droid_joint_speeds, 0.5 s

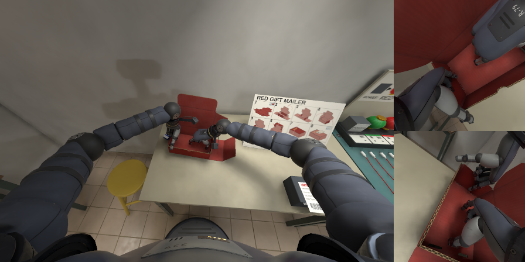R joints 60 25 -86 75 87 -39 -35, 549 -13 801, 3 4 -100, 27 96 4, 54, tips 15 4 125, 14 102 123, 7 44 73, -10 41 65, -21 39 58. L joints 63 24 -76 81 56 -90 45, 531 123 858, -49 21 -84, -85 6 52, 72, tips 15 13 123, 15 -106 124, 6 -44 74, -10 -40 67, -21 -39 60. Torso joints 735. Base. Head 0 50. Camera 123 -1 1443, 64 0 -77, 0 -100 0

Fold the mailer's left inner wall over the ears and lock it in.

[0.02, -0.05, -0.04, -0.04, -0.06, -0.04, 0.07, 0.57, 0.000, 0.000, 0.000, 0.002, -0.012, 0.003, 0.000, 0.000, 0.005, 0.000, -0.002, 0.002, -0.001, 0.000, 0.004, 0.00, -0.02, -0.01, -0.02, -0.01, 0.00, -0.01, 0.26, 0.000, 0.000, 0.000, 0.000, 0.000, 0.000, 0.000, 0.000, 0.000, 0.000, 0.000, 0.000, 0.000, 0.000, 0.000, 0.000, 0.000, 0.000, 0.000, 0.00, 0.00]
